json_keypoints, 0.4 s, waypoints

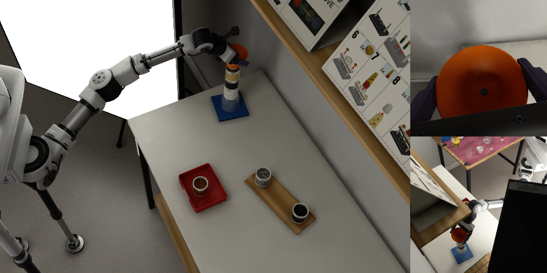R 907 452 311, 57 38 -73, 55 -83 0, 98. Base. Camera 751 -812 1678, 2 55 -83, 100 -2 1
{"arm": {"points": [838.1, 406.5, 398.1, 874.1, 501.2, 310.7, 939.2, 402.8, 310.6]}, "base": [0.0, 0.0, 0.000]}

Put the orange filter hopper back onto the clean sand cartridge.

{"arm": {"points": [838.2, 406.5, 380.1, 876.8, 497.1, 292.7, 936.5, 406.9, 292.6]}, "base": [-0.6, 0.0, 0.000]}
